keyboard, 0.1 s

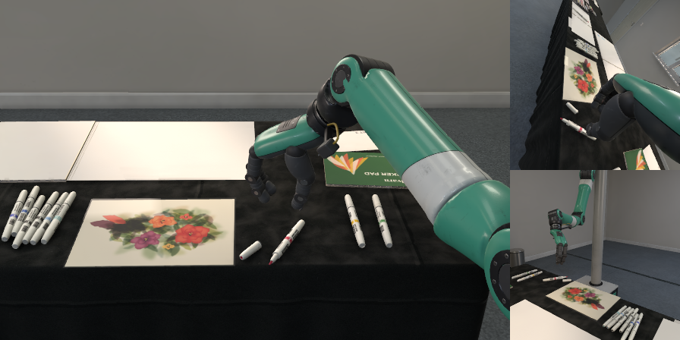R 48 525 805, 7 99 14, -88 0 48, 39, tips 22 29 154, 30 88 155, 6 88 155. Camera 1388, 0 51 86, 100 0 0

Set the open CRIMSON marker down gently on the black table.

> a2 r6 s2
